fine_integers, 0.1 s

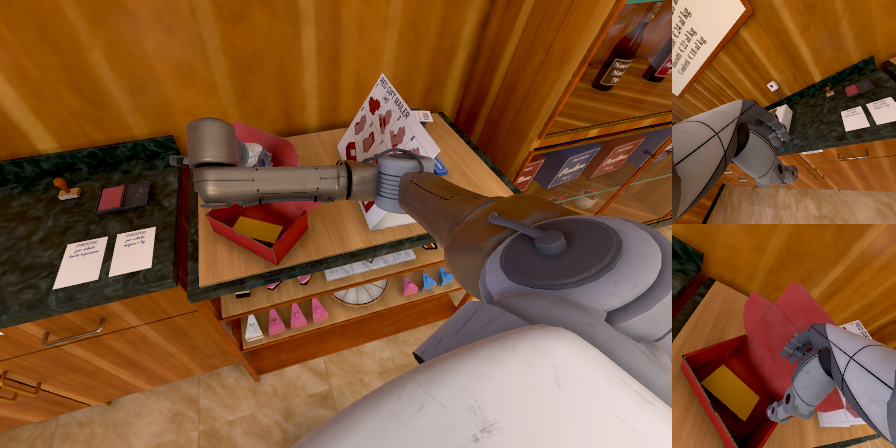R 680 -211 214, 1 -7 -100, 73 -68 5, 77, tips 11 4 134, 25 97 136, 6 97 135, -12 98 131. L 561 453 401, 21 1 -98, -97 -9 -21, 40, tips 14 -22 134, 25 -79 136, 6 -78 135, -11 -79 132. Base. Head -36 50. Camera 118 -44 719, 52 -38 -76, -59 -81 0
67963,-21055,21370,28244,12236,-276,7652,1106,443,13360,2526,9723,13560,642,9707,13520,-1171,9756,13129,56122,45337,40135,-21991,20101,-2280,4005,1391,-2242,13442,2518,-7901,13552,643,-7833,13534,-1092,-7867,13167,0,0,0,-6340,8660

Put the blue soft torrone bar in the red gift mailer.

66204,-22418,26901,27235,13822,-31,7659,1091,454,13360,2518,9795,13556,639,9724,13522,-1174,9748,13128,56202,45412,40060,-21993,20094,-2272,4018,1338,-2210,13432,2450,-7864,13503,642,-7848,13539,-1090,-7882,13170,-7,1,0,-6333,8662
